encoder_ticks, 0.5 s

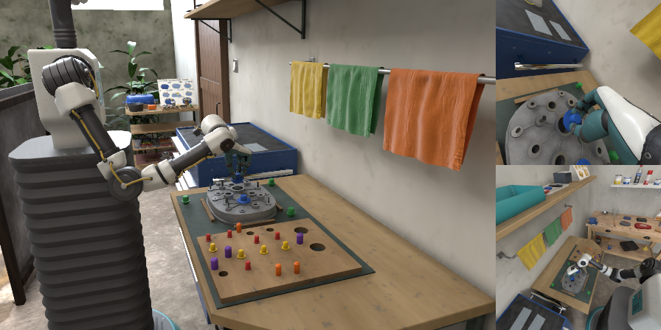R joints 19 15 98 -142 81 149, 499 -124 108, 6 5 -100, 80 59 7, 15, tips 15 30 125, 24 60 126, 6 60 126, -10 43 56, -22 41 52. Torso joints 448. Base. Camera 234 -1315 535, 24 92 -31, 97 -25 -2
2260,2214,3165,427,2974,3747,15,15,30,125,24,60,126,6,60,126,-10,43,56,-22,41,52,448,0,0,2048

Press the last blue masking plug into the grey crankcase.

2249,2213,3153,427,2954,3735,1,15,40,123,23,54,124,7,55,124,-10,43,57,-22,41,52,448,0,0,2048
